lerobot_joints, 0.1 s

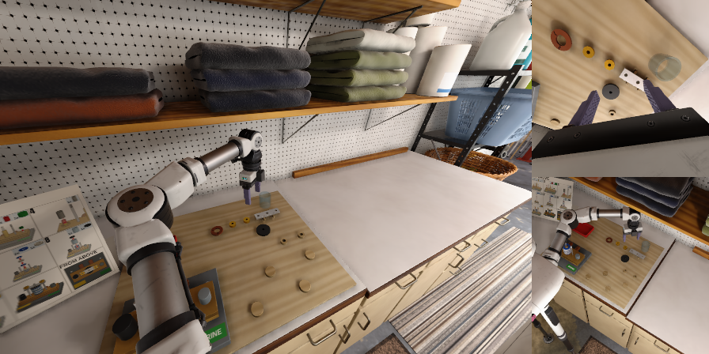R joints -19 107 89 77 74 95 76, 792 -208 141, -1 0 -100, 71 -70 0, 78. Torso joints 675. Base. Camera 253 -35 557, 79 -33 -51, -39 -92 0
{"j1.pos": -19.3, "j2.pos": 106.6, "j3.pos": 88.9, "j4.pos": 76.9, "j5.pos": 73.6, "j6.pos": 94.7, "j7.pos": 76.0, "grip.pos": 71, "t1.pos": 675.5, "forward.pos": 0.0, "left.pos": 0.0, "turn_left.pos": 0.0}

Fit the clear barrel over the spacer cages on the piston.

{"j1.pos": -8.2, "j2.pos": 106.0, "j3.pos": 93.1, "j4.pos": 60.9, "j5.pos": 74.5, "j6.pos": 94.7, "j7.pos": 81.5, "grip.pos": 71, "t1.pos": 675.0, "forward.pos": -0.1, "left.pos": 0.0, "turn_left.pos": 0.0}
